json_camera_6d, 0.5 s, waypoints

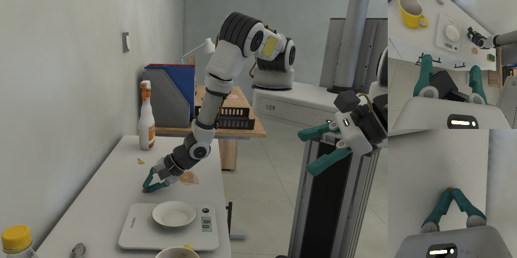R -132 169 886, -74 64 23, -67 -71 -22, 0. L 208 39 542, -75 46 48, 10 -64 76, 72. Camera 464, 3 -95 -32
{"right": {"position": [-0.132, 0.169, 0.886], "rotation": [-0.022, 0.311, -0.950, -0.674, -0.706, -0.216], "gripper": 0.000}, "left": {"position": [0.208, 0.039, 0.542], "rotation": [-0.656, -0.617, -0.434, 0.100, -0.641, 0.761], "gripper": 0.072}}

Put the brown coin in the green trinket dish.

{"right": {"position": [-0.120, 0.166, 0.881], "rotation": [-0.030, 0.318, -0.947, -0.688, -0.694, -0.212], "gripper": 0.000}, "left": {"position": [0.208, 0.039, 0.542], "rotation": [-0.656, -0.618, -0.433, 0.100, -0.640, 0.762], "gripper": 0.072}}
